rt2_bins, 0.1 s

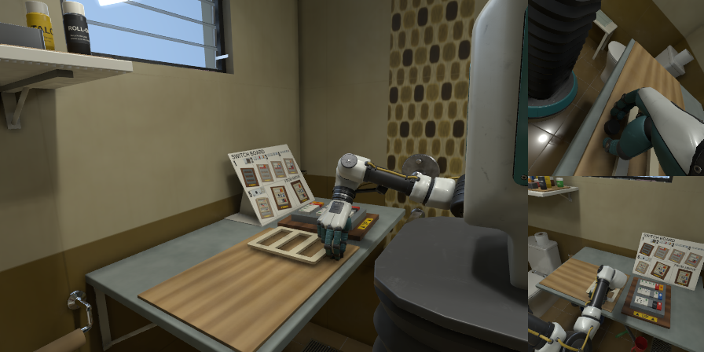R 375 -319 23, 0 0 -100, 1 100 0, 40, tips 15 19 125, 23 74 125, 7 74 126, -10 40 66, -22 39 59. Base. Camera 52 448 393, 59 -79 -18, -81 -59 -4

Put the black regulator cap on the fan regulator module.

0 128 128 128 128 128 128 177 128 130 128 128 128 128 128 127 128 128 128 128 128 128 128 128 128 128
